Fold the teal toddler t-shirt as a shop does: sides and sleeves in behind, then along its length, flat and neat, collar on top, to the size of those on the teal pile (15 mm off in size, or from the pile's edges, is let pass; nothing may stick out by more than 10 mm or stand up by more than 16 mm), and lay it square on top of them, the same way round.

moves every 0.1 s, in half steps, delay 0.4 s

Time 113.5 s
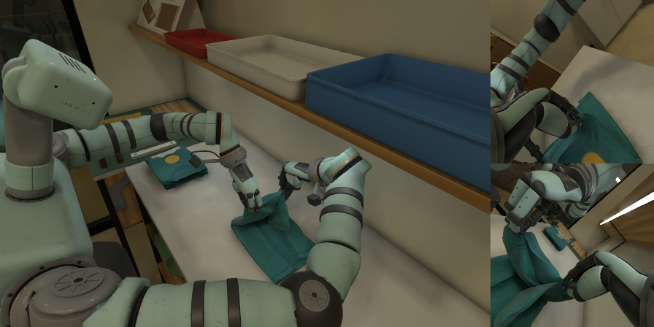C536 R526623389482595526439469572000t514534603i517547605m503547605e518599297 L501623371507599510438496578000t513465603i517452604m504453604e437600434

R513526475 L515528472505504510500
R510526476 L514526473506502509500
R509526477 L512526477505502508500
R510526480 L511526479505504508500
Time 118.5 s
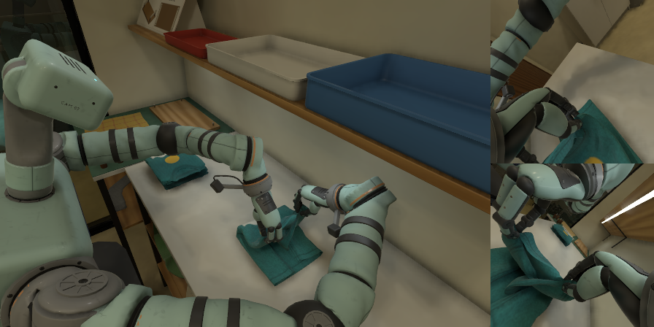C536 R534631377482595526439469573000t514534603i517547605m503547605e518601290 L510631357500599514442488581000t513465603i517452604m504453604e445600419

R507522485 L507522485497500498500
R507520485 L507520485
R506520487 L506520487497500501500
R503518488 L506518487497500501500
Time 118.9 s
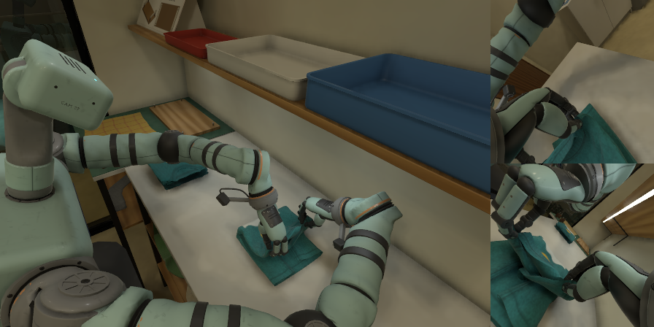C536 R536637373482595526439469573000t514534603i517547605m503547605e518603288 L513637353499599511443490581000t513465603i517452604m504453604e447604415

R502516489 L505516489
R504514490 L504514490498500499500
R502512492 L501512491
R502510492 L501508494
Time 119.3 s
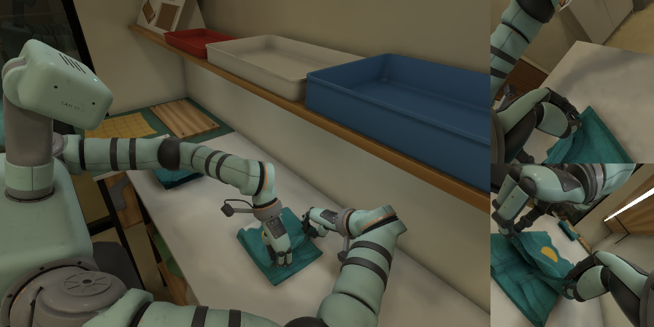C536 R539642370482595526439469573000t514534603i517547605m503547605e517605287 L515643350499600509443492581000t513465603i517452604m504453604e447607411

L500504496
hold
R496496500
hold
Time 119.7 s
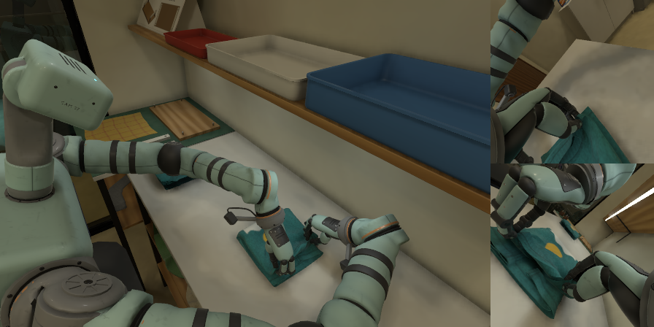C536 R540646368482595526439469573000t514534603i517547605m503547605e517607286 L517646348499600508443493582000t513465603i517452604m504453604e448610408

hold
R496496500 L496496500
R494496499 L494496499
R494498499 L492498498
R494498499498500499500 L492498498498500499500
R498496496493502496500t500505498i500496498m500499499 L497494493493500496500t501496499i500503499m500501500
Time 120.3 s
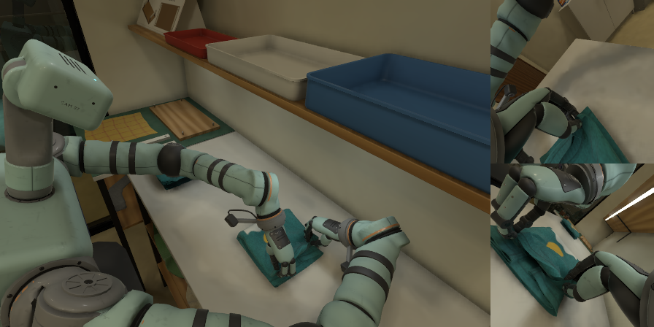C536 R540647367482595525439469573000t514534603i517547605m503547605e517607286 L517647347499600508443493582000t513465603i517452604m504453604e448610407

R502494497488502493500t499498500i500501499m500502500 L502492489488500493500t500503501i500499501m500497501
R502492497485502491500t499490502i500508501m500508501 L502492492486500492500t500510502i500493501m500493501
R499492497484504488500t499492502i500505501m500505501 L499494497486500492500t500509502i500496501m500495501
R498492499486504489500t500489501i500509501m500508501 L498494499487502490500t500511501i500492500m500493500
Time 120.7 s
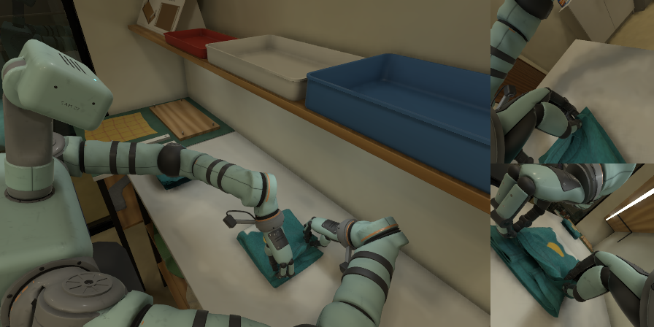C536 R540647367483595524439470573000t514534603i517547605m503547605e517607285 L516647346500600507443494582000t513465603i517452604m504453604e447611408

R497494498485504491500t500497500i500502500m500502500 L498494499487500490500t500503500i500498500m500499500
R497494498485504491500t500494500i500506500m500506500 L498494499486500492500t500507500i500494500m500494500
R499492497485502491500 L498494499486502492500t500505500
R500492496490502494500t500496500 L500494496493500493500
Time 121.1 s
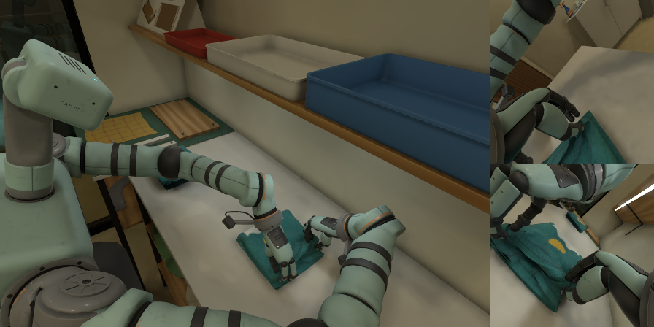C536 R541646366491599514439483577013t513527605i518553605m503553605e517604285 L517646345506600497443506582014t513473604i518447605m504447605e446614410

R501496491 L502496492495500497500
R503498488 L505498489
R504498486 L506498487498500499500
R505498484 L506498490498500496500
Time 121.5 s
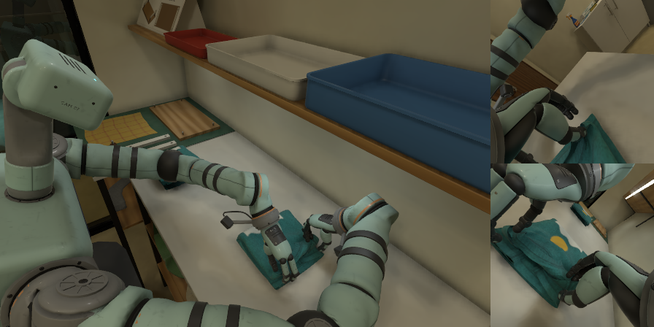C536 R541646365498600503440496580026t513520605i518559605m503559605e518600286 L518645344513598488444517581026t513480604i518441605m503441605e444619413

R505498484 L506498490498500496500
R507500485 L506500490497500498500
R508500484 L506500487497500498500
R506502483 L507500488497500498500
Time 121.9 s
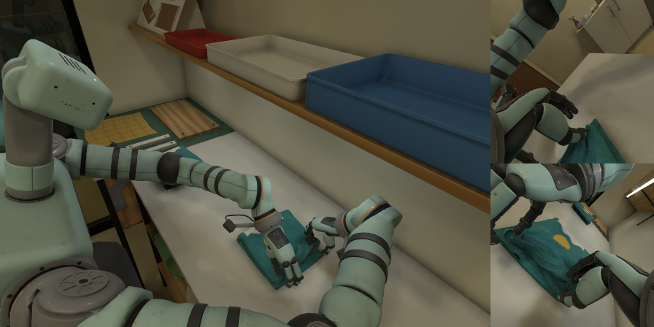C536 R543646362498600503440497580028t513519604i518559605m503560605e518600285 L520646341514598486444519581028t513481604i518441605m503440605e445619410

R505502484 L507500488498500496500
R505500484 L506500487498500496500
R505500484 L505500489497500498500
R506500483 L507498488497500498500
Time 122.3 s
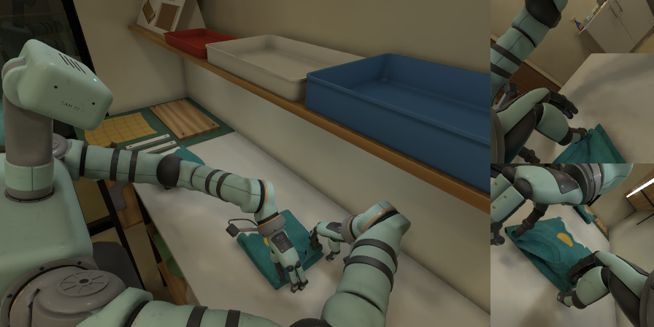C536 R545647358498600503440496580028t513519604i518559605m503560605e517600283 L522646338515597484445522580028t513481604i518441605m503440605e445620407

R506498483 L507498488497500498500e506492487
R504496486 L505496489497500498500e506488494
R503492488 L502490492e504488493
R504484490 L503482495498500496500e504484493
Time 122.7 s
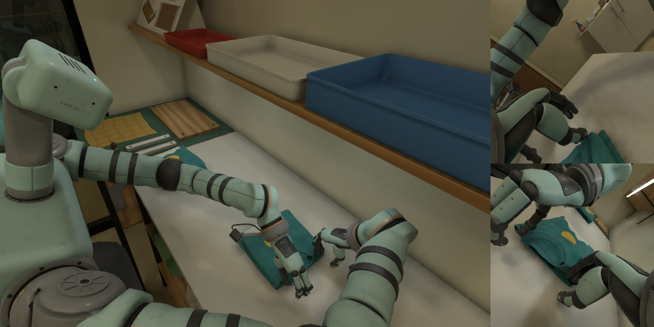C536 R547648354498600503440496580028t513519604i518559605m503560605e517600281 L525647336517597481445525580028t513481604i518441605m503440605e446620403

R501478491 L501478494e505480496
R498472496 L498472496e507474500
R497466501 L497468501
R495466504 L496466502
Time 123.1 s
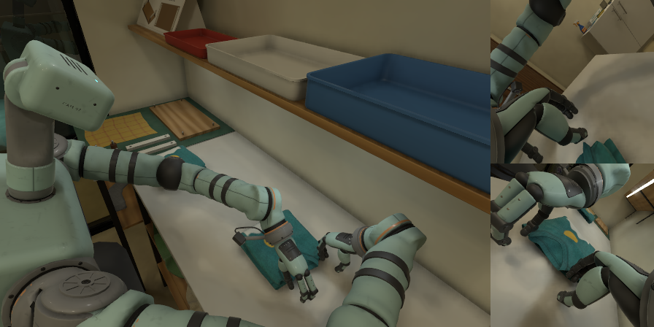C536 R549647351498600503440496580028t513519604i518559605m503560605e517599280 L526646333518596480446527580028t513481604i518441605m503440605e447617403

R495472504 L493470503
R495480504 L493480503
hold
hold
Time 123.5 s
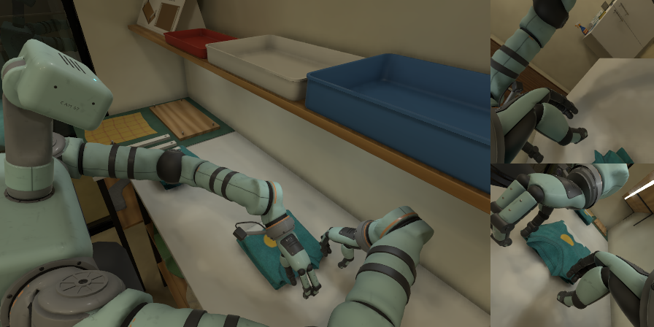C536 R549641351498600503440497580028t513519604i518559605m503560605e517596279 L527640333519596479446528579028t513481604i518441605m503440605e448612404

hold
R498492496 L496496502t500502500i500498500m500498500
R497488493503498499500 L496494507
R496484491 L496492510t500504500i500496500m500496500
R498480487 L496492510497500501500t500502500i500498500m500498500
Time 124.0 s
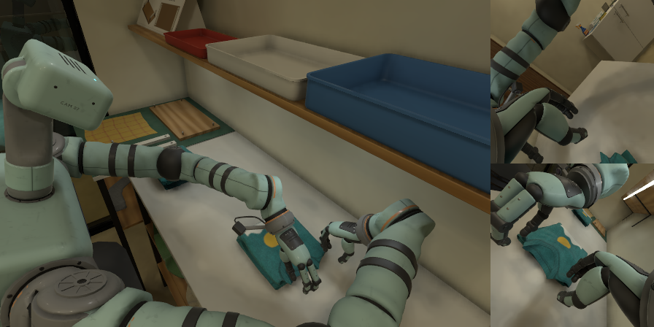C536 R549639352498600503440497580028t513519604i518559605m503560605e517595280 L526638333519596479446528579028t513481604i518441605m503440605e448611404

R498478485502498501500 L496490510t500504500i500496500m500496500
R495478481 L495490511497500498500
R496478476502498501500 L496490514
R497478475502496504500 L497490517498502499500
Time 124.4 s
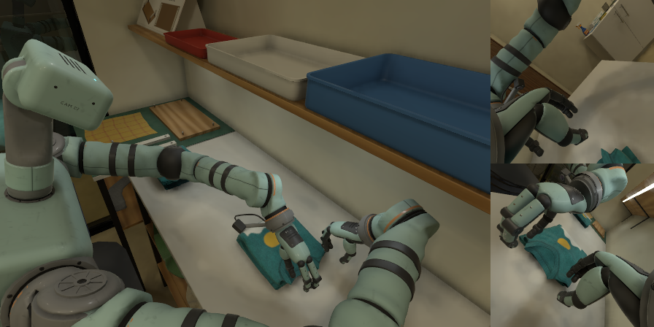C536 R549636350498600504439496579028t513519604i518559605m503560605e516594278 L526637335519596479446528579035t513484604i518437606m503437605e448611406

R497478470503496502500 L496490514497502498500
R495480466502496501500 L496490514
R493480463502494501500 L497488517497502498500
R491482457503492502500 L497488517
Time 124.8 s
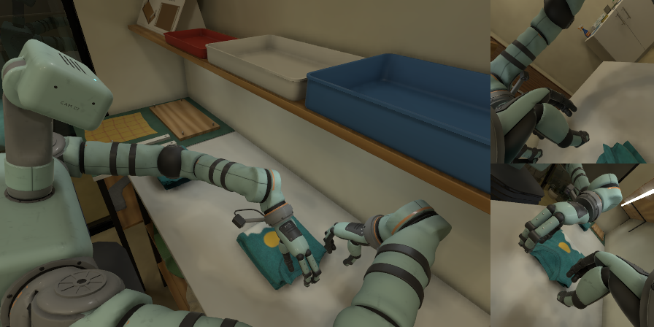C536 R549632345497600505438494578028t513519604i518559605m503560605e516592275 L526636337519595477446530579040t512487604i518435606m503434605e447612407

R491482454503492502500 L497488517496500500500
R490482452502494501500 L498488515496500500500
R489484449502492501500 L498490515
R488486448502492501500 L495490516498502499500
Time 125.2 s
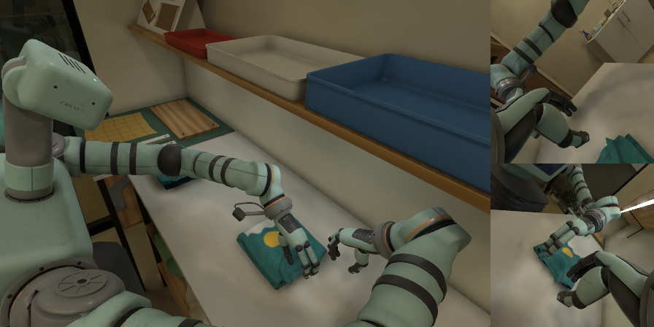C536 R549629338496600508435491576028t513519604i518559605m503560605e514590271 L526634341520594474448533579040t512487604i518435606m503434605e447612410

R487488449502492501500 L496490514497502498500
R487488452502492501500 L497490512
R488490455502492501500 L495492511498500499500
R489492458502492501500 L496492510498500499500
